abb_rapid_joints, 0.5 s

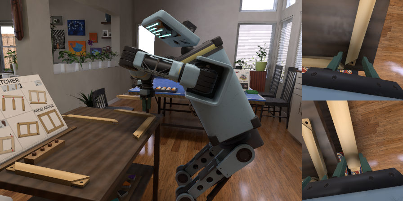R joints 135 66 -105 129 -87 85 -110, 399 -290 904, 1 0 -100, -14 -99 0, 37. L joints 134 -7 -105 101 101 -72 88, 348 -107 873, 1 1 -100, -29 -96 -1, 60. Torso joints 369. Base. Camera 192 1168 1201, 10 -97 -21, -99 -11 3
T_ROB_R: MoveAbsJ [135.2,66.4,-105.2,129.3,-86.5,85.3,-110.0], vmax, fine, tool0;
T_ROB_R: g_MoveTo 37.1;
T_ROB_L: MoveAbsJ [134.5,-7.1,-105.1,101.2,101.0,-71.5,87.6], vmax, fine, tool0;
T_ROB_L: g_MoveTo 60.1;
Set_torso [369.4];
Set_base [0.0,0.0,0.0];

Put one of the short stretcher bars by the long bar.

T_ROB_R: MoveAbsJ [135.2,66.4,-105.2,129.4,-86.6,85.3,-110.0], vmax, fine, tool0;
T_ROB_R: g_MoveTo 0.4;
T_ROB_L: MoveAbsJ [133.0,-7.6,-106.4,100.7,99.4,-70.5,87.5], vmax, fine, tool0;
Set_base [0.0,-0.1,0.0];
